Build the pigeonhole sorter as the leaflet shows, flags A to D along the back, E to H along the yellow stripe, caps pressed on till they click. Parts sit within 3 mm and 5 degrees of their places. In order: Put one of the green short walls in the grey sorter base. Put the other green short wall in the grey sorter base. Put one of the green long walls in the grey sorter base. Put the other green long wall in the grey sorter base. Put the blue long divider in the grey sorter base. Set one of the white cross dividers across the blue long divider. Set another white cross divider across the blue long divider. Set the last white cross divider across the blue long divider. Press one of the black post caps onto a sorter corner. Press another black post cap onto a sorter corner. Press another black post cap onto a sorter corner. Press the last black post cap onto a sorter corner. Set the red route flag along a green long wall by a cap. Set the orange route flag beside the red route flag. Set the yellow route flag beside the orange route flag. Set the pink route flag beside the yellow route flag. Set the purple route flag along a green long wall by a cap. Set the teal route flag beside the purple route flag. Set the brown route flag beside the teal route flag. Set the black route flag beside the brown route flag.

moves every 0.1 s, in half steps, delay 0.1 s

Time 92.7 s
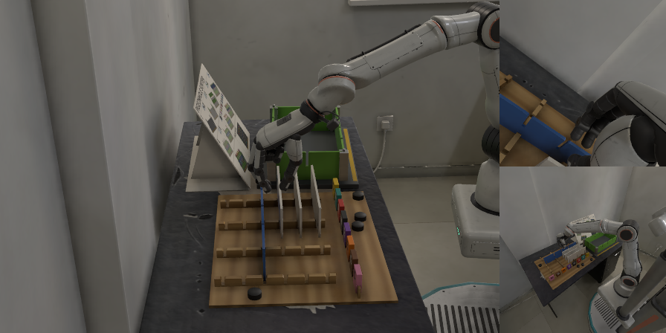C526 R511696626494600502400495499019t521546677i534587678m509587678r486557594l470555585e642610665

R465508427
R476516452496498501500
R489518475
R498512494497500503500
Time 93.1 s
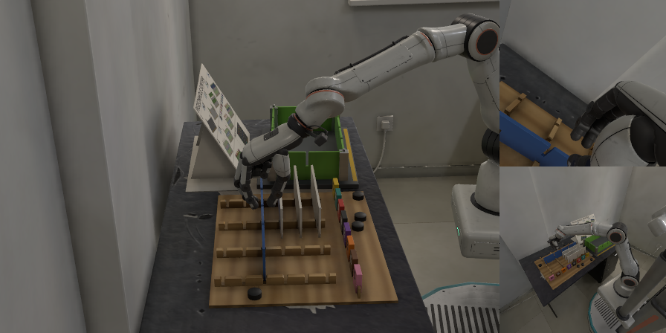C526 R505699614495600501400495498019t521546677i534587678m509587678r486557594l470555585e635613660

R501502502
hold
hold
hold
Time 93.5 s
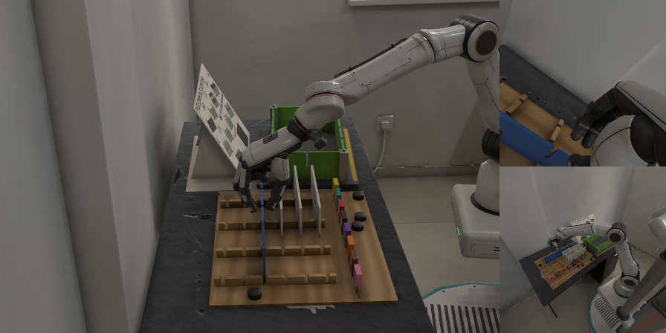C526 R505700614494600500400494498019t521546677i534587678m509587678r486557594l470555585e635614660

hold
hold
R503496503
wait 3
R504512502
R506528500
